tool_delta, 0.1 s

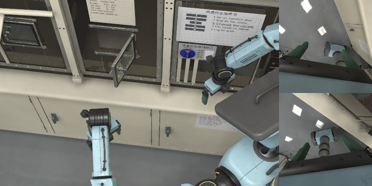R 258 1635 843, 0 100 0, 80 0 60, 110. L -177 1668 661, 0 100 0, 80 0 60, 110. Camera 2707, -2 89 46, 100 3 0

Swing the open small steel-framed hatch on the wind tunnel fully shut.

R501499519500500500500 L500500520
